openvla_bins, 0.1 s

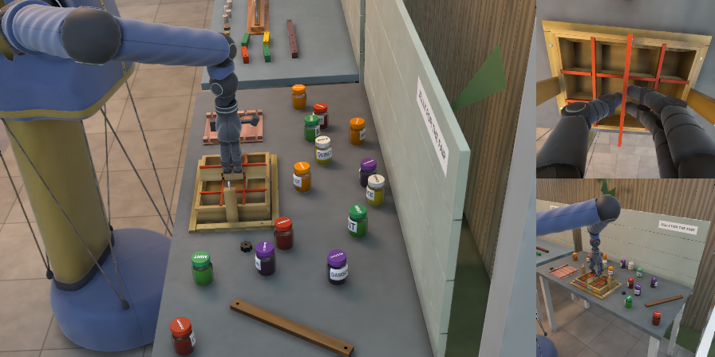R -100 -36 1946, 6 81 58, 2 58 -82, 0, tips 0 -14 176, 15 9 176, -15 8 177. Base. Camera 1185, -6 -82 -58

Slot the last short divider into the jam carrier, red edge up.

128 128 128 128 128 128 0 128 128 128 128 128 128 128 128 128 128 128 128
